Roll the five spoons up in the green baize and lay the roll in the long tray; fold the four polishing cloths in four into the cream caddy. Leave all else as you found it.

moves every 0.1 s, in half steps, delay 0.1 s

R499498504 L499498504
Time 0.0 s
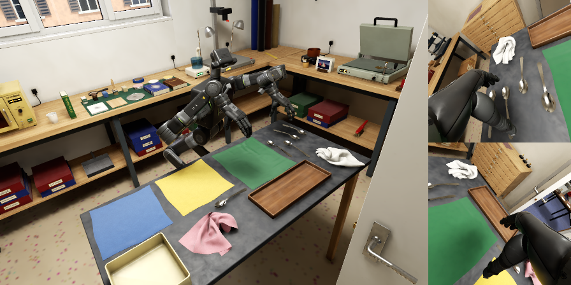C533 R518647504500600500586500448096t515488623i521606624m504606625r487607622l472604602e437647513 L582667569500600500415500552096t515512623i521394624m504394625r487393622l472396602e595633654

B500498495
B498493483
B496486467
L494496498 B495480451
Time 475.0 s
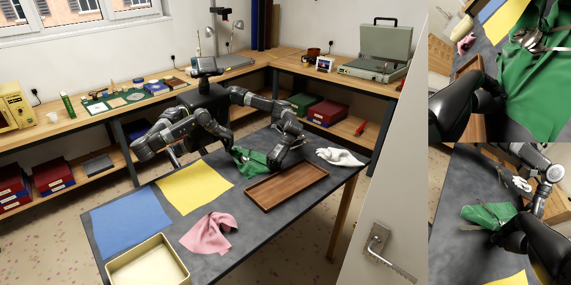C533 R503680521499600500599501511000t513550623i523554627m504548626r487547622l472549609e410654491 L559700498500600500581500559000t516451622i525448625m507451624r490457556l478458551e586664585

R503508497500496500500
R505512498500496500500
R506514496500494500500
R508514497500494500500
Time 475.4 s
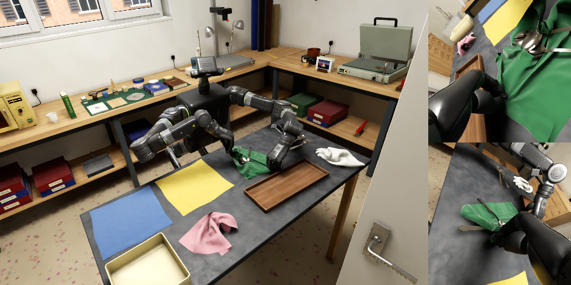C533 R504682520499600500599501513000t513550623i523554627m504548626r487547622l472549609e410655491 L559700498500600500581500559000t516451622i525448625m507451624r490457556l478458551e586664585

R508514495500494500500
R508514495500494500500
R507514494500494500500
R507514494
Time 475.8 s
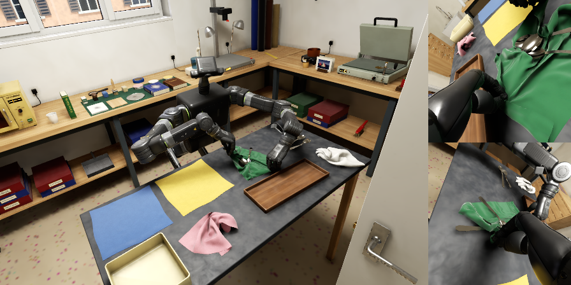C533 R505685519500600500599500517000t513550623i523554627m504548626r487547622l472549609e410657491 L559700498500600500581500559000t516451622i525448625m507451624r490457556l478458551e586664585

R506514496500496500500
R506516496500494500500
R504516495500494500500
R502516494500496500500
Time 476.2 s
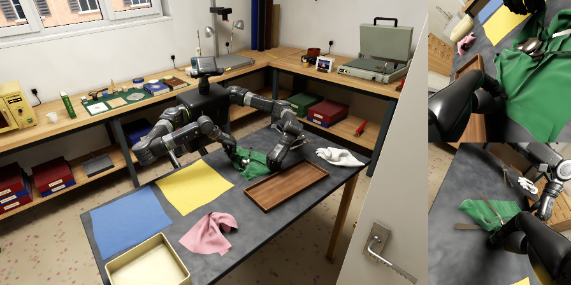C533 R506688517500600500598500520000t513550623i523554627m504548626r487547622l472549609e410659491 L559700498500600500581500559000t516451622i525448625m507451624r490457556l478458551e586664585

R501516496499496502500
R501516496499496502500
R503516497500494500500
R504516495500494500500
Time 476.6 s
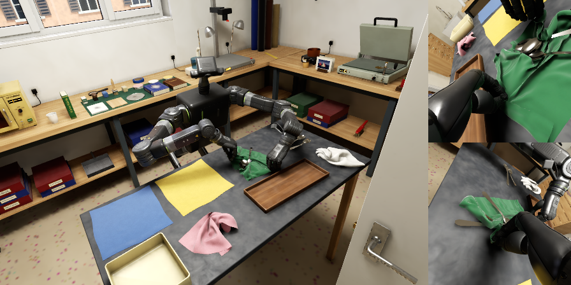C533 R506692516499600500597501524000t513550623i523554627m504548626r487547622l472549609e410661491 L559700498500600500581500559000t516451622i525448625m507451624r490457556l478458551e586664585

R503516497
R503514497500496500500
R503512497
R501508498500496500500
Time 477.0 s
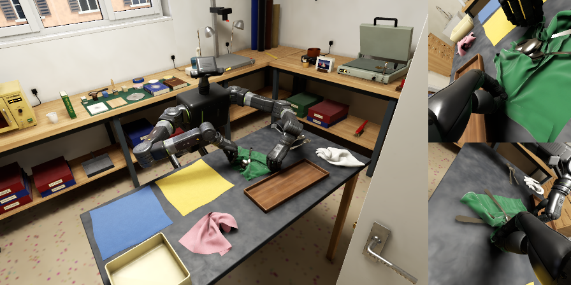C533 R507695515499600500596501527000t513550623i523554627m504548626r487547622l472549609e410663491 L559700498500600500581500559000t516451622i525448625m507451624r490457556l478458551e586664585

R500504500
hold
R502500501
hold
hold
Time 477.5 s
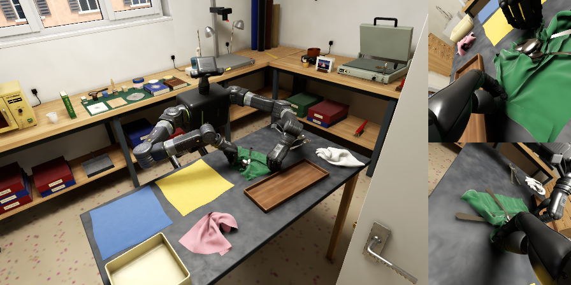C533 R507696515499600501596501528000t513550623i523554627m504548626r487547622l472549609e410664491 L559700498500600500581500559000t516451622i525448625m507451624r490457556l478458551e586664585

R501498503
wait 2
Rt506530483i496475488
Rt505518491i497484493m501497496r500505500l499505501
Rt503495499i499502499m500508499r500510500l499511501
Rt503483501i499511499m500514500r500520502l499516501
Rt502476502i499515500r500515500l500512500
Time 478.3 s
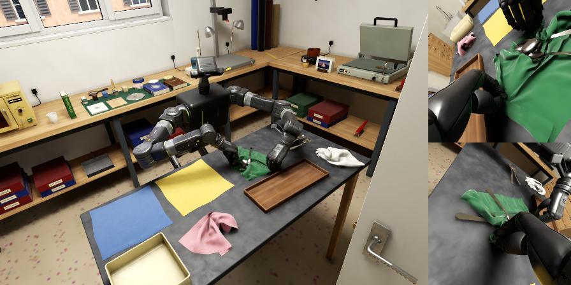C533 R507696515499600500596501528000t514550622i523555626m504552625r487553622l471556610e410664491 L559700498500600500581500559000t516451622i525448625m507451624r490457556l478458551e586664585

Rt501474501i498511498m500511500
Rt500489500i499504499m500505500l501504499
Rt499498500i499499500
hold
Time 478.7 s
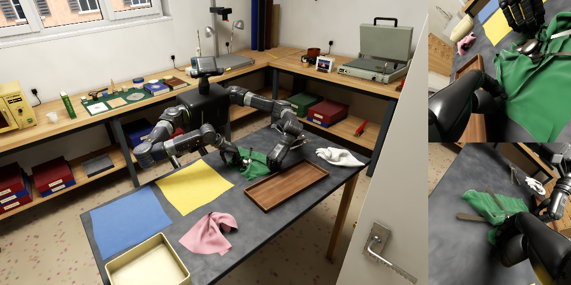C533 R507696515499600500596501528025t515526624i521567625m504565625r487566622l472567609e410664491 L559700498500600500581500559000t516451622i525448625m507451624r490457556l478458551e586664585

Rt500503500
Ri500499500
R501496503t500501500
R501492503
R499488502
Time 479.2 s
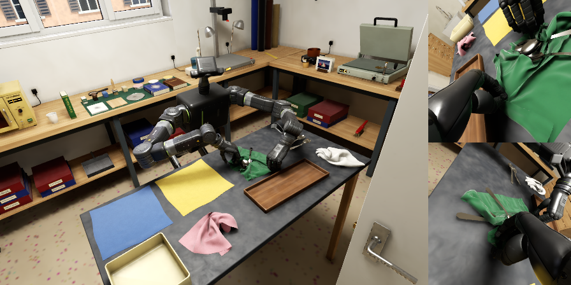C533 R507696515499600500596501528022t515528624i521566626m504565625r487566622l472568609e410664491 L559700498500600500581500559000t516451622i525448625m507451624r490457556l478458551e586664585

R500484500
R500480500
R501476498500498500500
R501476492500494500500
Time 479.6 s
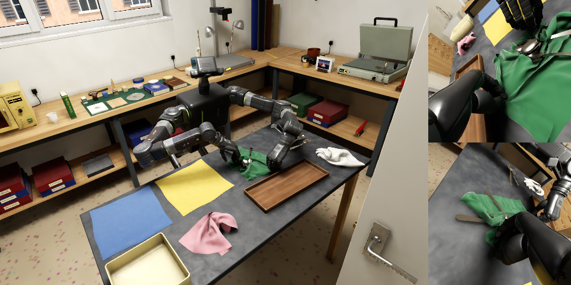C533 R506693514499600500596501528022t515528624i521565626m504565625r487566622l472568609e410663491 L559700498500600500581500559000t516451622i525448625m507451624r490457556l478458551e586664585

R499474485500488500500
R500474478500480500500
R500472472500474500500e510490497
R499474468500472500500
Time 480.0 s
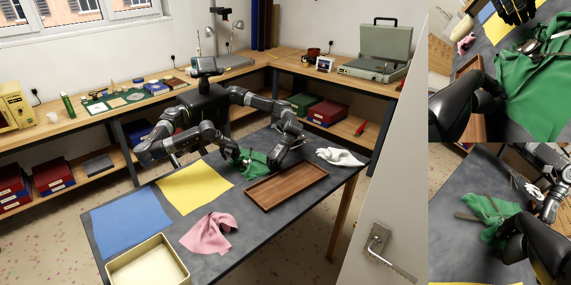C533 R506688510499600500592500540022t515528624i521565626m504565625r487566622l472568609e412661491 L559700498500600500581500559000t516451622i525448625m507451624r490457556l478458551e586664585

R499474468500472500500
R500476472500474500500
R501478475500478500500
R501484481500484500500
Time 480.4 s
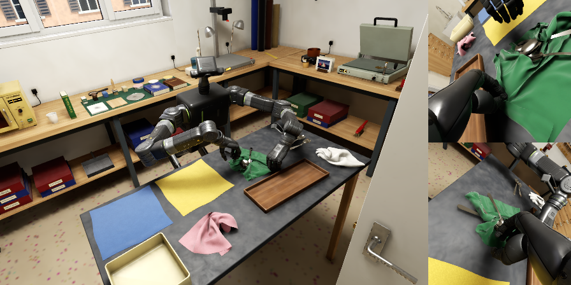C533 R506683504500600501583500555022t515528624i521565626m504565625r487566622l472568609e415660490 L559700498500600500581500559000t516451622i525448625m507451624r490457556l478458551e586663585

R500490489500490500500
hold
hold
hold
